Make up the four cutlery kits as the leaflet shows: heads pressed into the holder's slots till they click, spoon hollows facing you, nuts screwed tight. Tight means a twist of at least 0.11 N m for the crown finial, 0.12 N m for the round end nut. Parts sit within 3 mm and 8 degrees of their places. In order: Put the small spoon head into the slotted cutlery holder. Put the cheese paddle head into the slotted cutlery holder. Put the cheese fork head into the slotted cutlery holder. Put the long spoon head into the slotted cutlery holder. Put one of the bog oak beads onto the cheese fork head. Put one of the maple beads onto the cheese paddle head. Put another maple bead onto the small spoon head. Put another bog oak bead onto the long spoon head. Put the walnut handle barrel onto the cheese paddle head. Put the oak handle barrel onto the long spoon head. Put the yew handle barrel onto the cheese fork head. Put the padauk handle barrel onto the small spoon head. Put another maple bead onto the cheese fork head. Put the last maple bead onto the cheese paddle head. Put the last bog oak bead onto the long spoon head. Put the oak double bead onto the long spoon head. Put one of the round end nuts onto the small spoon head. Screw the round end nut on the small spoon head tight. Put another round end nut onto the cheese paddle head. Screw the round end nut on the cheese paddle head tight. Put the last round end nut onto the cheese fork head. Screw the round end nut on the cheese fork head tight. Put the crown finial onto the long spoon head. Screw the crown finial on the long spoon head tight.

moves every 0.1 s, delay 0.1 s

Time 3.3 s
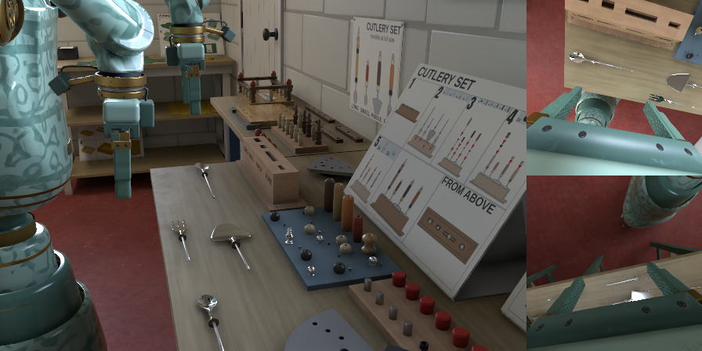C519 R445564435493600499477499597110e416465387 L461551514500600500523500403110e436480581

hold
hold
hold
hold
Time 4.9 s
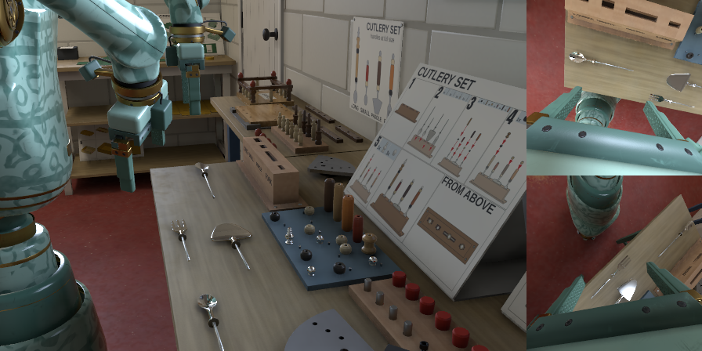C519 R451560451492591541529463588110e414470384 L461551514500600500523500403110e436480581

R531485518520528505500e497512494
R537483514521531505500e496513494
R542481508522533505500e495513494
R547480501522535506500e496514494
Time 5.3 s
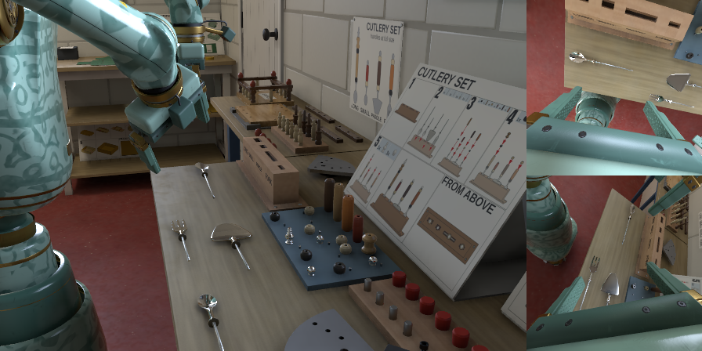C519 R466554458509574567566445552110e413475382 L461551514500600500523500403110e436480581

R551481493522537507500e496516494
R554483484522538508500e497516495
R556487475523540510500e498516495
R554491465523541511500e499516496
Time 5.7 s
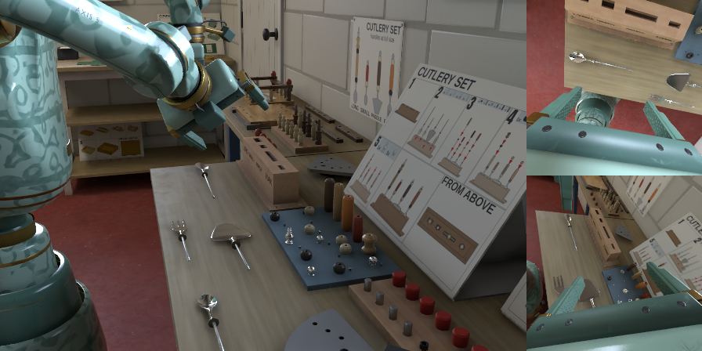C519 R489546454542553574585449489110e411481379 L461551514500600500523500403110e436480581

R551496456521541511500e499517496
R548502447520542512500e499518496
R544508437519544512500
R539512427517545512500e501515498
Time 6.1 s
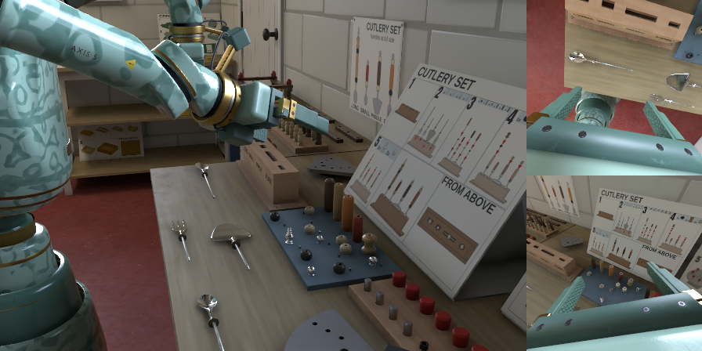C519 R511545433573544552565478427110e411488378 L460551514500600500523500403110e436480581

R530516419514546513500e502512499
R517521416513545515500e502514499
R504524421513543517500e501513499
R492527430513541518500e503511500
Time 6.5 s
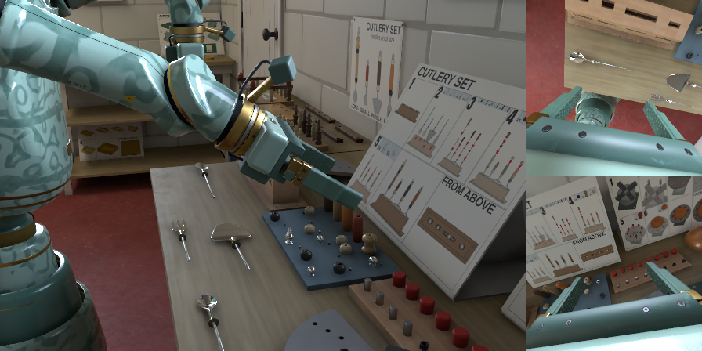C519 R523554398583555508505507400110e412494377 L461551514500600500523500403110e436480581

R481530440514539520500e503512500
R473531452515536521500
R468530467516532521500
R465527479517528521500
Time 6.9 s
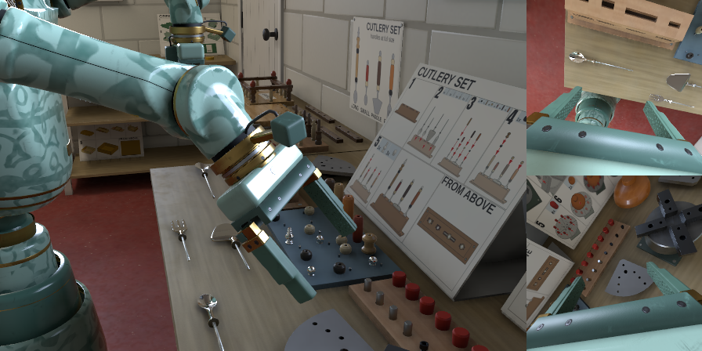C519 R514567374558579482447520418110e413498377 L461551514500600500523500403110e436480581

R465523490518524520500
R467519498518521519500
R469514505518517519500
R472509512518514518500
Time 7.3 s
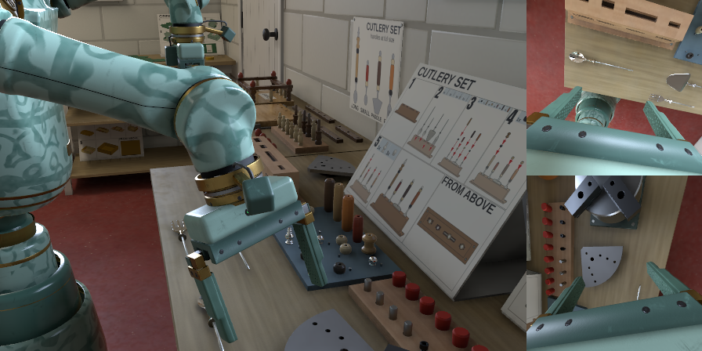C519 R499577370526596491417518448110e415502378 L460551514500600500523500403110e436480581

R475504515517512516500
R479501516516509514500
R482498516516507512500
R485496516515506510500
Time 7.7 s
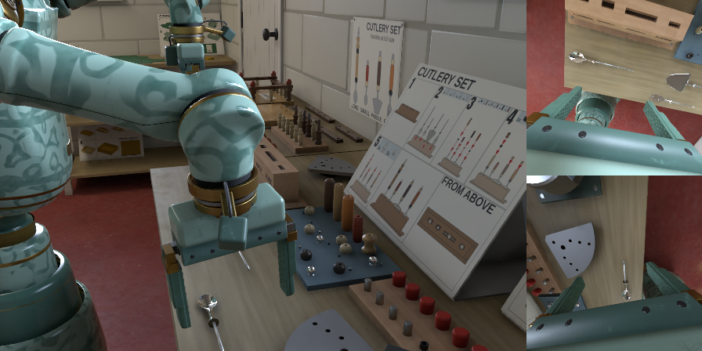C519 R489579377504599513406508466110e417505378 L460551514500600500523500403110e436480581

R488495515513504509500
R491494513512503507500
R493493511510502506500e504501502
R494494509508501505500
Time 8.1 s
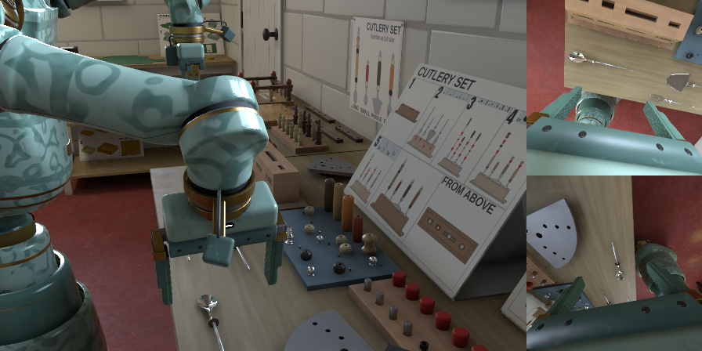C519 R485577383493594532404502474110e419507379 L461551514500600500523500403110e436480581

R496495507507501503500
R496497505505500502500
R498497502503500501500
R499498501
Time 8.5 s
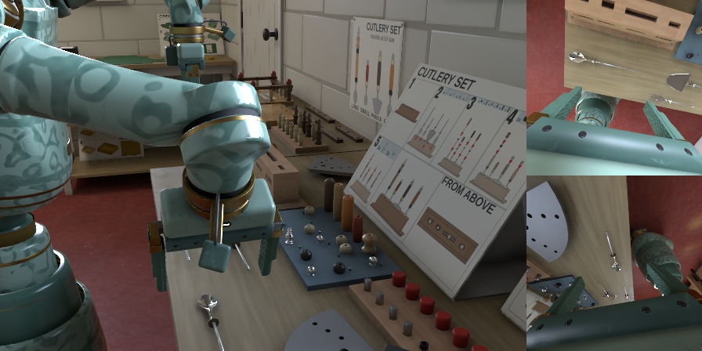C519 R483575386489591540403500474110e420507380 L461551514500600500523500403110e436480581

hold
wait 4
R499499501
hold
hold
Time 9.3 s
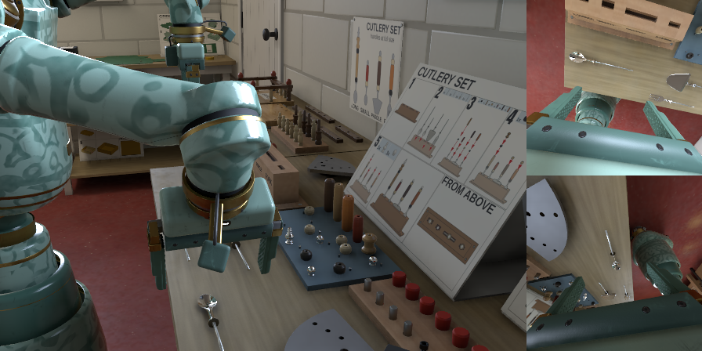C519 R483575386489591541403500474110e420507380 L461551514500600500523500403110e436480581

R500511500500500500460
R500523500500500500460
R500527500500500500460
R500526500499500500460
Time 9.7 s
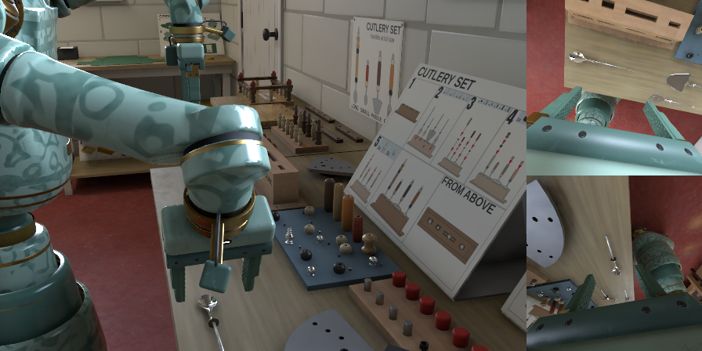C519 R483582386489590541403500474056e421509380 L461551514500600500523500403110e436480581

R499520500499500500476
R499513500
R500506500
hold
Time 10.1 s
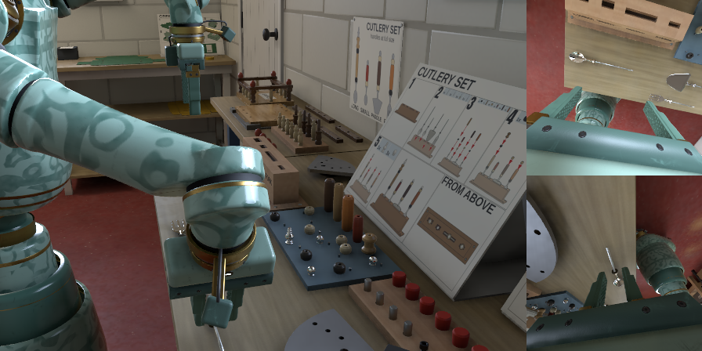C519 R483590386489591541403500474028e423514382 L461551514500600500523500403110e436480581

hold
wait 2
R500501500
R500503500
R500504501500501500500
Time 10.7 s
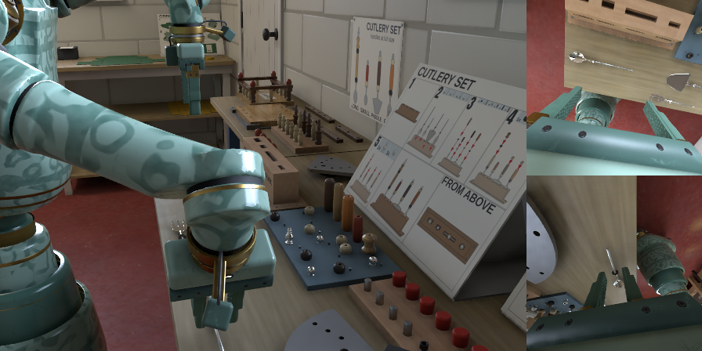C519 R483590386489591541403500474028e423514382 L461551514500600500523500403110e436480581

R500504501
R500505501
R499505501
R499505501499500501500
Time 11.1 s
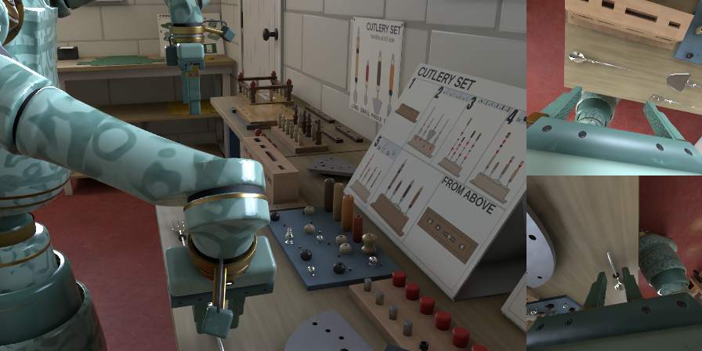C519 R483592386489591541403500475028e424516383 L460551514500600500523500403110e436480581

R500504500
R500504500500500500500
R500504500
R500504500
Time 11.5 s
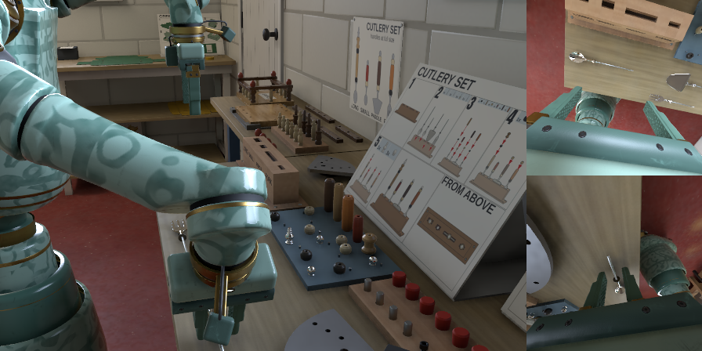C519 R483595386488591540403499475028e424517383 L461551514500600500523500403110e436480581

R500503500
hold
R499501500
R499501500
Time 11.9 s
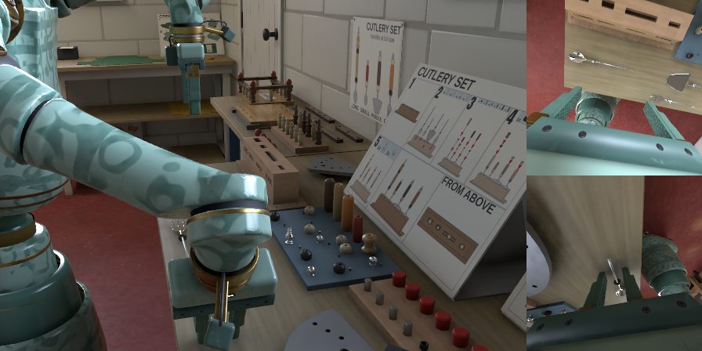C519 R483596386489591540403499475028e425518384 L461551514500600500523500403110e436480581

R499502500
R500502500
R500500500
hold
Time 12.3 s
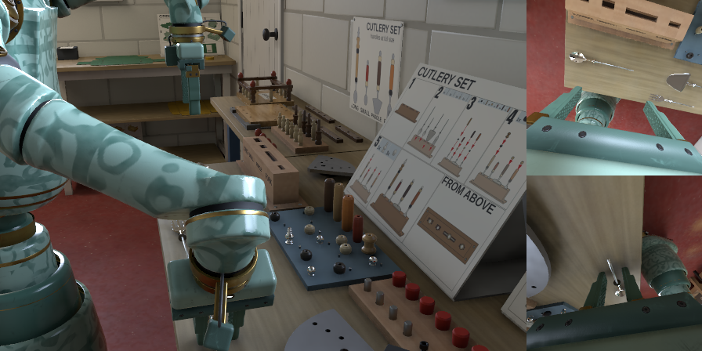C519 R483596386489591540403499475028e425518384 L460551514500600500523500403110e436480581

hold
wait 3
R500500501500500500472
hold
hold
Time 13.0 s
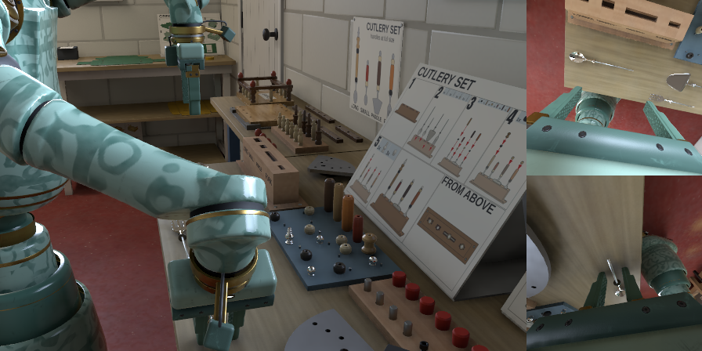C519 R483596386489591540403499475011e425518384 L460551514500600500523500403110e436480581

hold
R499497500 L498499503
R499491500 L496499513
R500484503499500499500 L493500524
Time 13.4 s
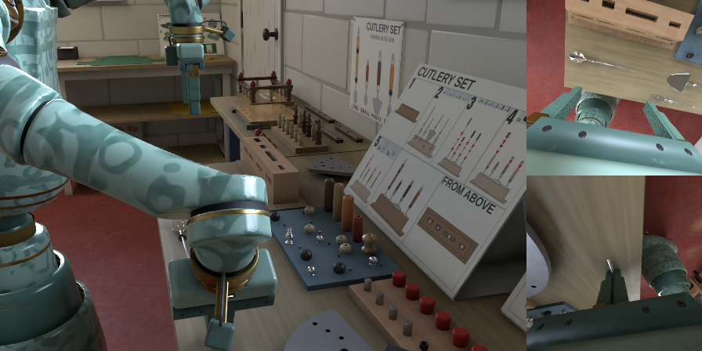C519 R483596386488591540403499475002e425518384 L460551514500600500523500403110e436479581

R500480514498497496500 L490500534
R500479525496494493500 L487499542
R501481536494492491500 L485499548
R501484543493490489500 L485500551
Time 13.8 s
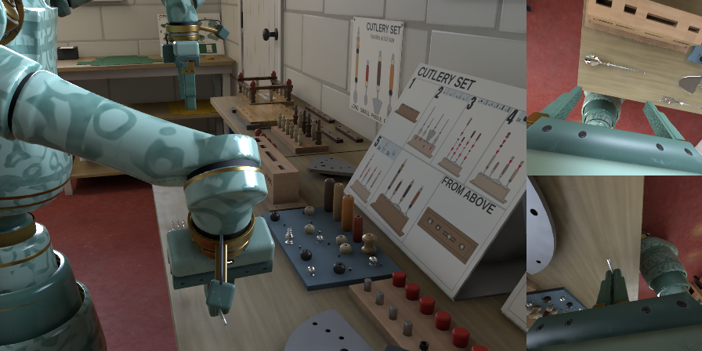C519 R483588392492593536404503471002e420510380 L456551528500600500523500403110e432478595

R502486546493489487500 L485500552
R502486547493488487500 L485499551
R502486547493488487500 L485499551
R503487546492489487500 L484500552
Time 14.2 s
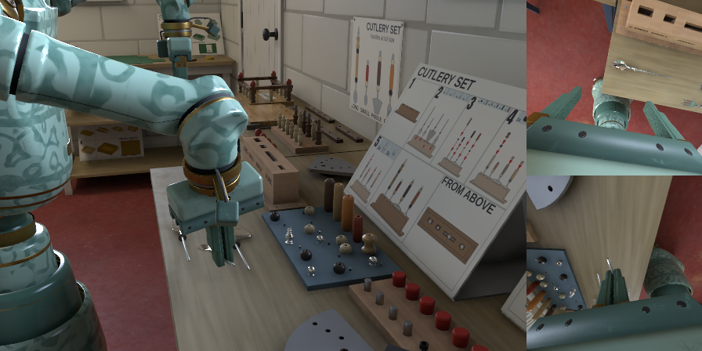C519 R484582412505597525413516454003e416503378 L450551551501600499523499403110e421477615

R503487546492489487500 L484500552
R502488547493488487500 L485499552
R503488547493489487500 L485499551
R503489547492489487500 L485500551
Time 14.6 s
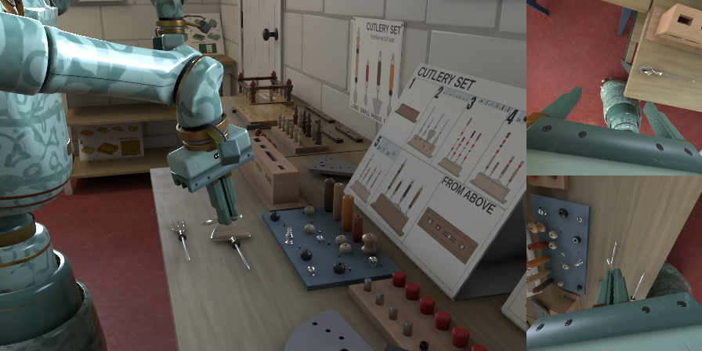C519 R485576432522596516427527437003e418506379 L443551574501600499523499403110e403478632

R503489546492489487500 L486500550
R504489547492488487500e527529520 L487500546
R503489547492488487500e530528525 L489500538
R503489547492489487500 L491499530
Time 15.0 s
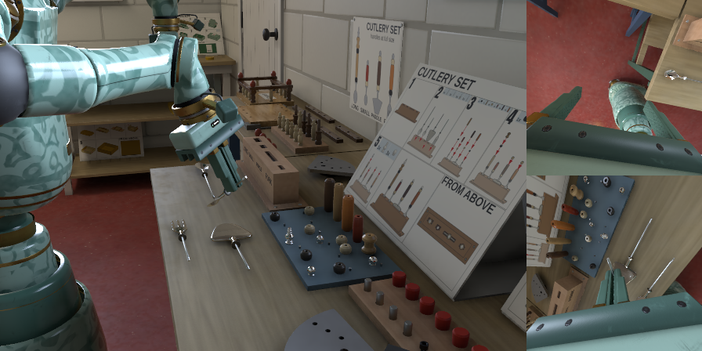C519 R486571454538592510445531423003e428518386 L437551595501600499523499403110e383482642

R503489547492489487500 L493499523
R504488548492489487500 L495500517
R504488548492489487500 L498500509
R503488548492488487500
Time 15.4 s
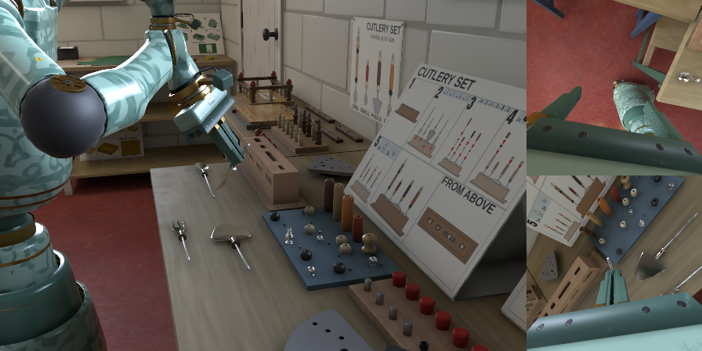C519 R488566475555583507466530411003e442531401 L434551605500600500523500403110e374485645

R503489548492488487500
R503490548492489487500
R502489549492489487500
R502489549492488487500
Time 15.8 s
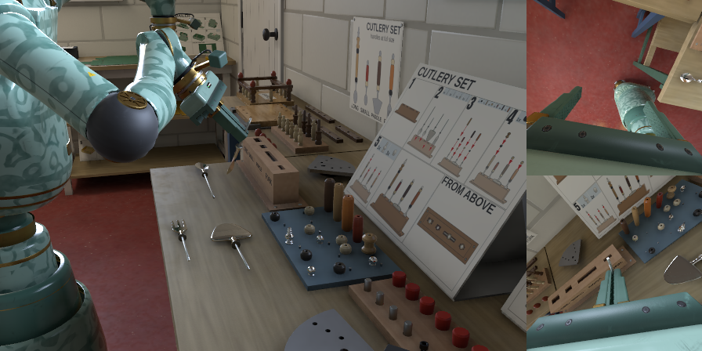C519 R489561497569572508487523404003e452538421 L434551606500600500523500403110e374485645

R502491548493488487500
R502491548493488487500
R502491546493489488500
R501492541494490489500
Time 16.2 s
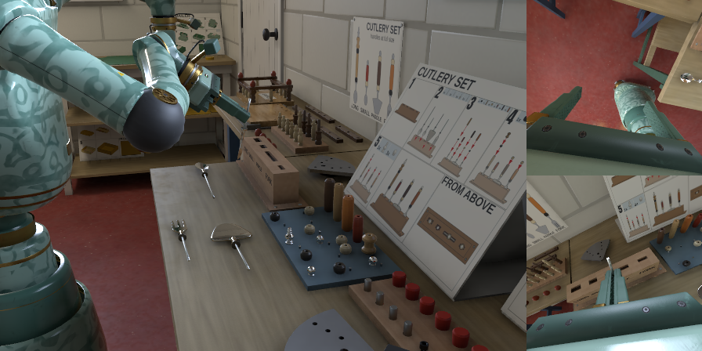C519 R489556518580558513508512401003e458540441 L434551606500600500523500403110e374485645

R500494532495492491500
R501495523496494494500
R501497516498496496500
R500498511499497497500
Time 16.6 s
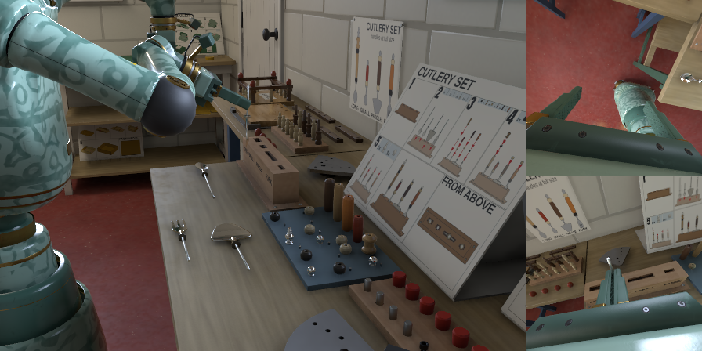C519 R490553533586547519521501402003e460537453 L434551606500600500523500403110e374485645

R499499505
hold
hold
hold
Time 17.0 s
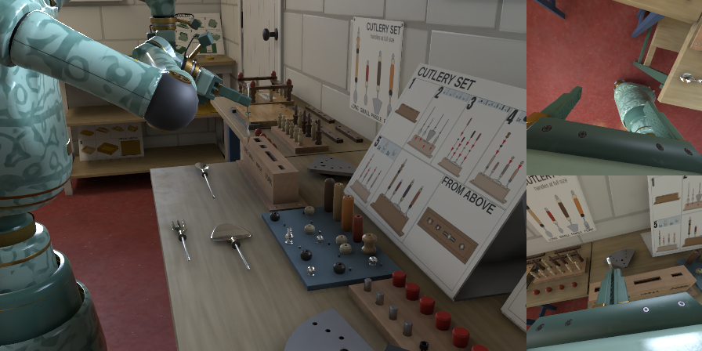C519 R490553537587545521523500403003e460536455 L434551606500600500523500403110e373485645

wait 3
R500500499
hold
hold
R507497501
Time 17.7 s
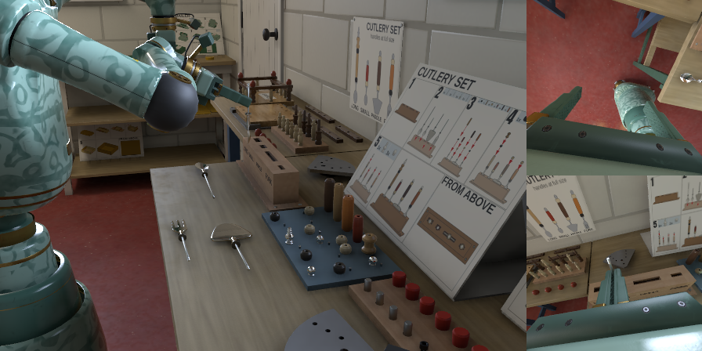C519 R490553536587545521523500403003e460536455 L434551606500600500523500403110e373485645

R514495503e506487499
R516495503501499499500
R515497503
R510501502
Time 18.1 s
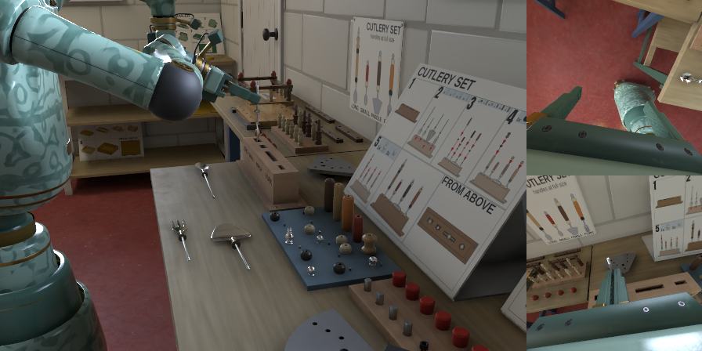C519 R496551538587544521524500403003e462532454 L434551606500600500523500403110e374485645

R505504501501500500500
R502503500
hold
hold
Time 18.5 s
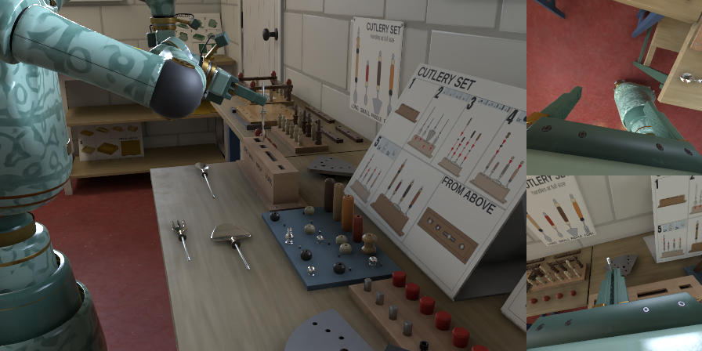C519 R498553538587544522524501403003e463531454 L434551606500600500523500403110e374485645

R499501500
R499503500
R499504500
R500504500
R499505500
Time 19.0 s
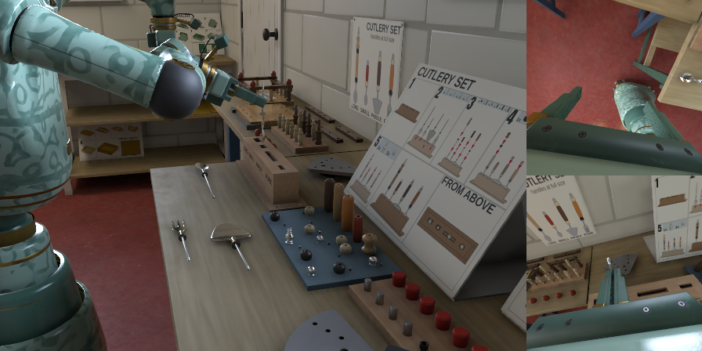C519 R498554538587544522524501403003e463532454 L434551606500600500523500403110e374485645

R499505499
R500505499
R500504500
R499504500
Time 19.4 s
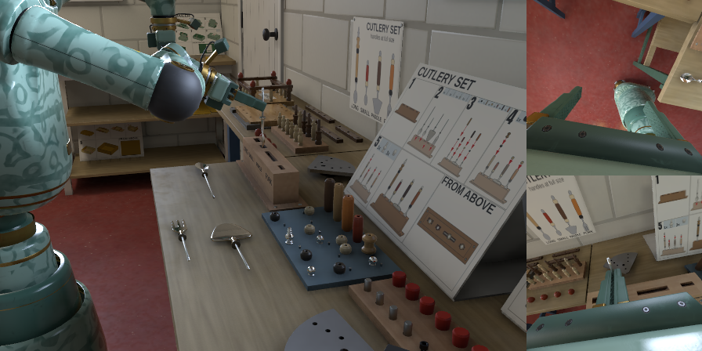C519 R498556538587544522524501403003e462532454 L434551606500600500523500403110e374485645

R499504500
R499505500
R501507500
R501509500
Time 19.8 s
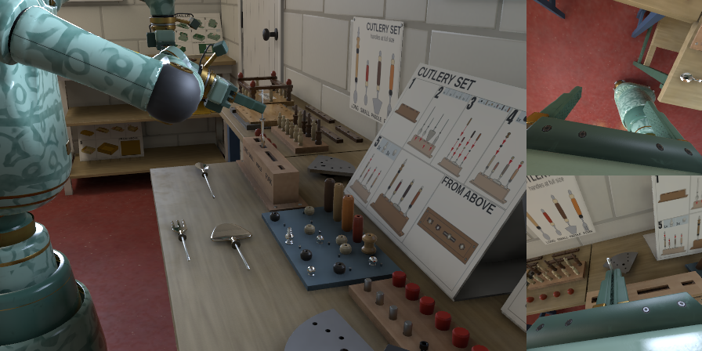C519 R497557538588543522524501403002e462533454 L433551606500600500523500403110e373485645

R501510500
R501510500
R501510499
R501511499
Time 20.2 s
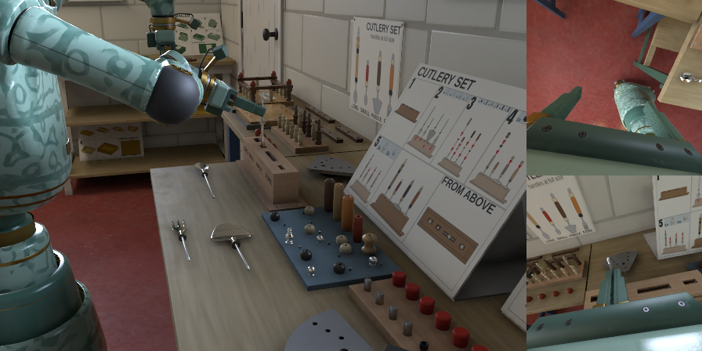C519 R497559538588543522524501403002e462534454 L433551606500600500523500403110e374485645

R501511499
R501511500
R501510500
R501509500
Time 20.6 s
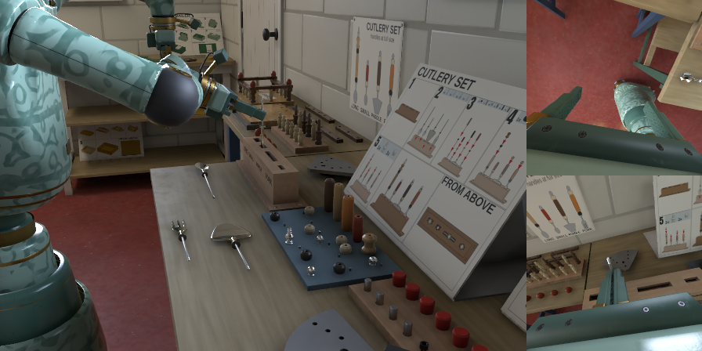C519 R497561538588543522524501403002e461534454 L433551606500600500523500403110e374485645

R501509499
R501509499
R501509500
R501509500
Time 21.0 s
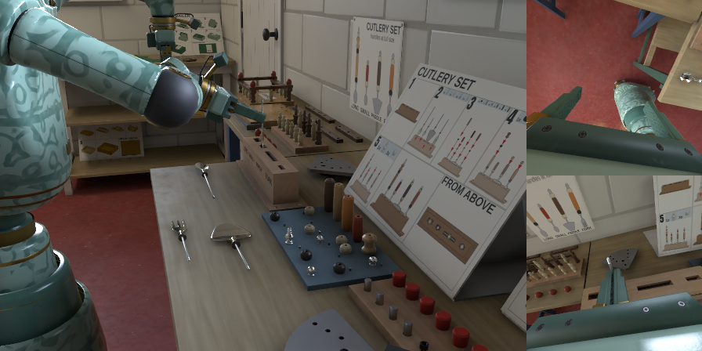C519 R497562538588543522524501403002e461535454 L433551606500600500523500403110e374485645

R501510500
hold
R501501500500500501500
hold
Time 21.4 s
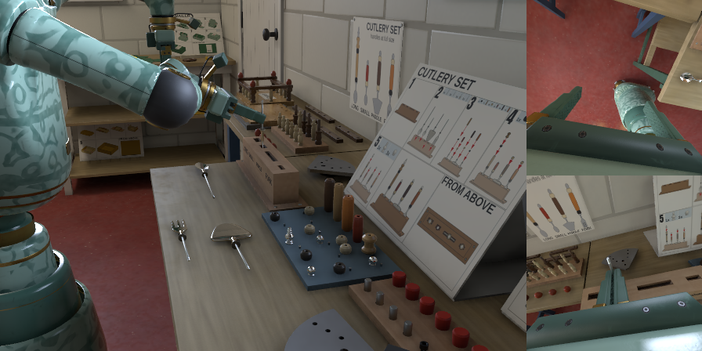C519 R497563538588542522524501403002e461535454 L433551606500600500523500403110e374485645

hold
hold
hold
R501501500499500501500
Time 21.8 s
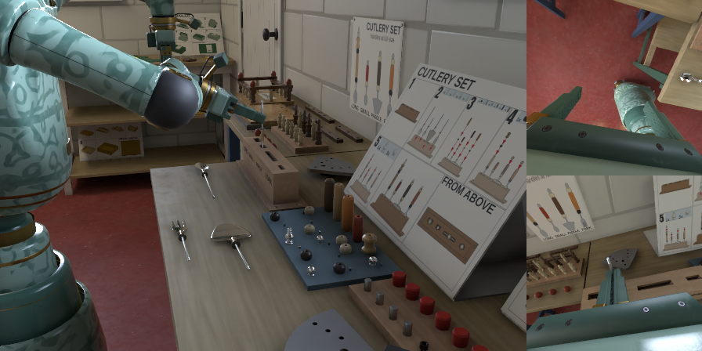C519 R497563538588543522524501403002e461535454 L434551606500600500523500403110e374485645

R500500500500500500500
hold
hold
hold
R500500500500500500526
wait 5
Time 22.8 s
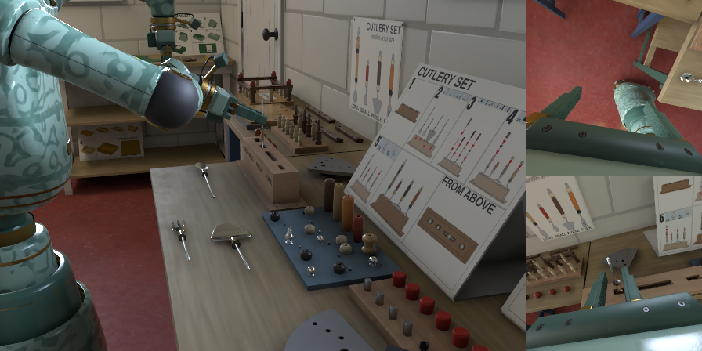C519 R497563538588543522524501403028e461535454 L434551606500600500523500403110e373485645

hold
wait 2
R494499498499500501500
R487499496499500502500
R480499491501501503500
